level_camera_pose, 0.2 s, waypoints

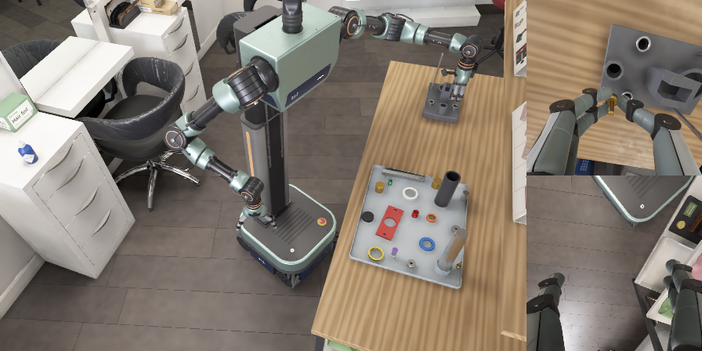R -112 1382 899, 0 100 0, 100 0 10, 126, tips 0 -75 146, 12 74 147, -12 74 147. L 732 1167 1368, -1 100 -2, 20 2 98, 5, tips 0 12 145, 12 -11 146, -12 -10 146. Base. Camera 2129, -5 77 64, 100 6 0
R472846475500600500600500510126t500500500i500500500m500500500 L683792592499600498520502598005t500500500i500500500m500500500 B500500500

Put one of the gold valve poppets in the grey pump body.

L690798597500600498526502596000t500494498i500505498m500505498
